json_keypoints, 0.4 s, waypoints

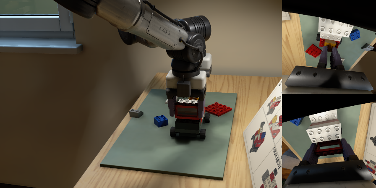R 487 -86 96, 0 1 -100, 98 21 0, 63. L 464 23 107, 0 1 -100, -98 -21 0, 13. Base. Camera 842 -959 537, -45 81 -38, 88 47 -6
{"right": {"points": [486.7, -87.0, 215.5, 446.5, -94.7, 95.4, 527.7, -77.6, 95.7]}, "left": {"points": [464.3, 22.0, 227.0, 448.1, 19.4, 107.1, 480.2, 26.2, 107.0]}, "base": [0.0, 0.0, 0.000]}

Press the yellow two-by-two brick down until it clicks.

{"right": {"points": [486.6, -87.1, 208.5, 452.5, -93.1, 88.5, 520.7, -79.5, 88.6]}, "left": {"points": [463.4, 21.3, 215.1, 447.1, 18.8, 95.1, 479.2, 25.6, 95.1]}, "base": [-0.2, -0.1, 0.000]}
